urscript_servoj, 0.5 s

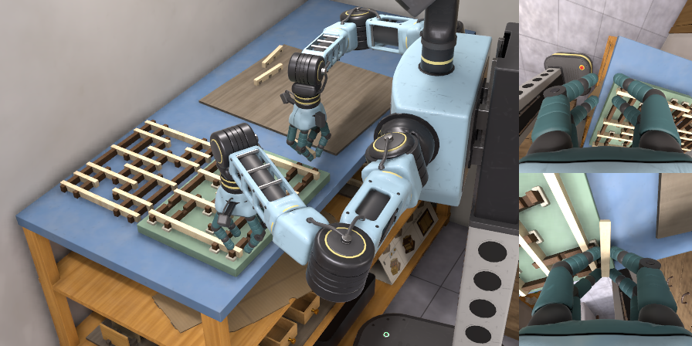R joints 75 36 -79 126 -99 99 28, 342 -76 876, 0 -1 -100, -51 -86 1, 6, tips 18 -11 130, 19 11 131, -19 11 131, -19 -11 131. L joints 73 91 -61 132 -82 98 45, 342 331 944, 1 -1 -100, 100 6 1, 20, tips 19 18 131, 19 -18 131, -19 -18 131, -19 18 131. Torso joints 623. Base. Camera -127 1309 1911, 32 -73 -60, -93 -36 -6
servoj([1.3063, 0.6330, -1.3743, 2.1969, -1.7198, 1.7293, 0.4950]) # right
rq_move(241) # right
set_thumb([0.018, -0.011, 0.130]) # right
set_index([0.019, 0.011, 0.131]) # right
set_middle([-0.019, 0.011, 0.131]) # right
set_ring([-0.019, -0.011, 0.131]) # right
servoj([1.2663, 1.5812, -1.0680, 2.2980, -1.4386, 1.7053, 0.7821]) # left
rq_move(210) # left
set_thumb([0.019, 0.018, 0.131]) # left
set_index([0.019, -0.018, 0.131]) # left
set_middle([-0.019, -0.018, 0.131]) # left
set_ring([-0.019, 0.018, 0.131]) # left
set_torso([0.623])
set_base([0.000, 0.000, 0.0000])

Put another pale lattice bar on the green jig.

servoj([1.3211, 0.3491, -1.4406, 2.0183, -1.7671, 1.7089, 0.3257]) # right
rq_move(255) # right
set_thumb([0.018, 0.000, 0.126]) # right
set_index([0.019, -0.007, 0.122]) # right
set_middle([-0.019, -0.007, 0.122]) # right
set_ring([-0.019, 0.007, 0.122]) # right
servoj([1.2664, 1.5816, -1.0679, 2.2986, -1.4371, 1.7042, 0.7825]) # left
set_thumb([0.019, 0.017, 0.131]) # left
set_ring([-0.019, 0.018, 0.130]) # left
set_base([0.000, 0.000, -0.0002])
